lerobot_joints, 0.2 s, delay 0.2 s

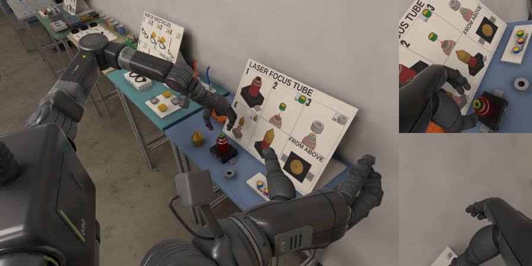R joints 63 61 -22 131 -129 67 -58, 469 -211 472, 59 79 -18, 80 -59 6, 96, tips 15 -12 123, 21 106 124, 4 106 125, -13 107 122, -28 104 102. L joints 116 67 -122 113 74 -45 36, 474 282 136, -1 -1 -100, -95 31 0, 44, tips 14 -17 124, 24 -76 125, 6 -76 125, -10 -40 66, -21 -39 60. Torso joints 324. Base. Camera 298 -415 756, 11 74 -66, 95 -27 -14
{"right_j1.pos": 62.9, "right_j2.pos": 61.5, "right_j3.pos": -21.7, "right_j4.pos": 130.5, "right_j5.pos": -129.0, "right_j6.pos": 67.1, "right_j7.pos": -57.9, "right_grip.pos": 100, "right_thumb_x.pos": 15.0, "right_thumb_y.pos": -12.0, "right_thumb_z.pos": 123.1, "right_index_x.pos": 21.1, "right_index_y.pos": 105.6, "right_index_z.pos": 124.2, "right_middle_x.pos": 4.0, "right_middle_y.pos": 106.3, "right_middle_z.pos": 125.3, "right_ring_x.pos": -12.5, "right_ring_y.pos": 106.7, "right_ring_z.pos": 121.6, "right_little_x.pos": -28.1, "right_little_y.pos": 104.4, "right_little_z.pos": 102.2, "left_j1.pos": 115.7, "left_j2.pos": 67.0, "left_j3.pos": -122.2, "left_j4.pos": 113.5, "left_j5.pos": 74.4, "left_j6.pos": -45.3, "left_j7.pos": 35.9, "left_grip.pos": 46, "left_thumb_x.pos": 14.4, "left_thumb_y.pos": -17.5, "left_thumb_z.pos": 124.2, "left_index_x.pos": 23.7, "left_index_y.pos": -76.2, "left_index_z.pos": 125.3, "left_middle_x.pos": 6.3, "left_middle_y.pos": -76.3, "left_middle_z.pos": 125.1, "left_ring_x.pos": -9.7, "left_ring_y.pos": -40.2, "left_ring_z.pos": 66.0, "left_little_x.pos": -21.5, "left_little_y.pos": -39.0, "left_little_z.pos": 59.6, "t1.pos": 324.2, "forward.pos": 0.0, "left.pos": 0.0, "turn_left.pos": 0.0}

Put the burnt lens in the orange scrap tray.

{"right_j1.pos": 62.9, "right_j2.pos": 61.5, "right_j3.pos": -21.7, "right_j4.pos": 130.5, "right_j5.pos": -129.0, "right_j6.pos": 67.1, "right_j7.pos": -57.9, "right_grip.pos": 100, "right_thumb_x.pos": 14.9, "right_thumb_y.pos": -12.0, "right_thumb_z.pos": 123.1, "right_index_x.pos": 21.1, "right_index_y.pos": 105.6, "right_index_z.pos": 124.2, "right_middle_x.pos": 3.9, "right_middle_y.pos": 106.3, "right_middle_z.pos": 125.3, "right_ring_x.pos": -12.6, "right_ring_y.pos": 106.7, "right_ring_z.pos": 121.6, "right_little_x.pos": -28.2, "right_little_y.pos": 104.3, "right_little_z.pos": 102.2, "left_j1.pos": 115.4, "left_j2.pos": 66.8, "left_j3.pos": -122.2, "left_j4.pos": 113.4, "left_j5.pos": 73.6, "left_j6.pos": -45.5, "left_j7.pos": 36.8, "left_grip.pos": 43, "left_thumb_x.pos": 15.4, "left_thumb_y.pos": -19.5, "left_thumb_z.pos": 124.2, "left_index_x.pos": 23.7, "left_index_y.pos": -74.2, "left_index_z.pos": 125.3, "left_middle_x.pos": 6.2, "left_middle_y.pos": -75.5, "left_middle_z.pos": 125.2, "left_ring_x.pos": -9.7, "left_ring_y.pos": -40.2, "left_ring_z.pos": 65.8, "left_little_x.pos": -21.4, "left_little_y.pos": -39.2, "left_little_z.pos": 59.6, "t1.pos": 324.2, "forward.pos": 0.0, "left.pos": 0.0, "turn_left.pos": 0.0}
